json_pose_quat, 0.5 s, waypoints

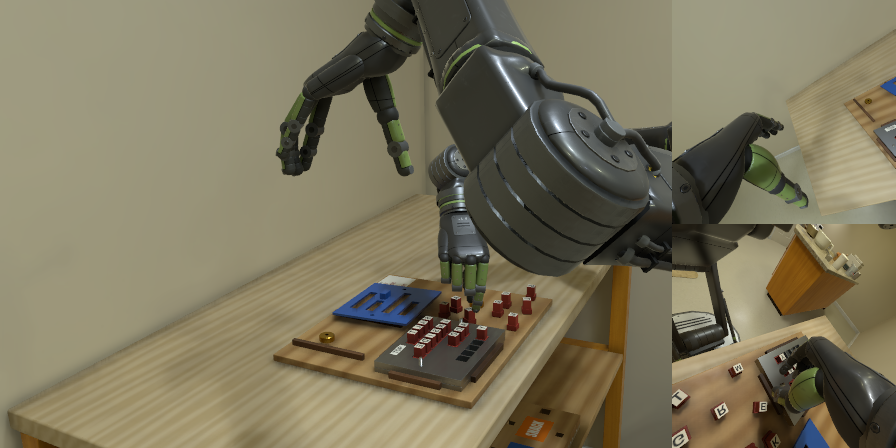R 402 -122 73, -1 1 -100, -40 91 1, 11, tips 15 28 124, 16 65 125, 6 44 74, -10 40 66, -21 39 59. L 443 253 369, 0 0 -100, -100 0 0, 96, tips 15 12 123, 21 -106 124, 4 -106 125, -13 -107 122, -28 -104 102. Base. Camera 147 936 515, 40 -87 -27, -91 -41 -5
{"right": {"position": [0.402, -0.122, 0.073], "rotation": [0.003, 0.207, -0.978, -0.006], "gripper": 0.011, "thumb": [0.015, 0.028, 0.124], "index": [0.016, 0.065, 0.125], "middle": [0.006, 0.044, 0.074], "ring": [-0.010, 0.040, 0.066], "little": [-0.021, 0.039, 0.059]}, "left": {"position": [0.443, 0.253, 0.369], "rotation": [0.001, 0.707, -0.707, -0.001], "gripper": 0.096, "thumb": [0.015, 0.012, 0.123], "index": [0.021, -0.106, 0.124], "middle": [0.004, -0.106, 0.125], "ring": [-0.013, -0.107, 0.122], "little": [-0.028, -0.104, 0.102]}, "base": [0.000, 0.000, 0.000]}

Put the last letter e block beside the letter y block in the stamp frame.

{"right": {"position": [0.420, -0.156, 0.063], "rotation": [-0.001, 0.412, -0.911, -0.001], "index": [0.015, 0.065, 0.125], "middle": [0.007, 0.044, 0.073], "ring": [-0.010, 0.041, 0.066]}, "left": {"position": [0.443, 0.254, 0.369], "rotation": [0.000, 0.707, -0.707, -0.002]}, "base": [-0.001, 0.000, 0.000]}
